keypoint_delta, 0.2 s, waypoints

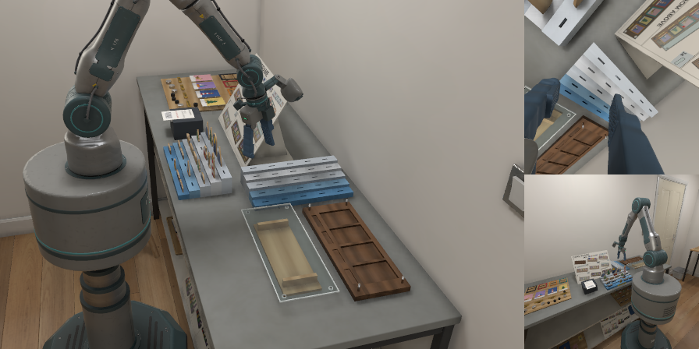R 43 805 1516, 25 96 13, 67 -26 70, 76. Base. Camera 974, 2 52 85, 100 -3 0

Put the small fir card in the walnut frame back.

R473496562504500497489501511 B500500500
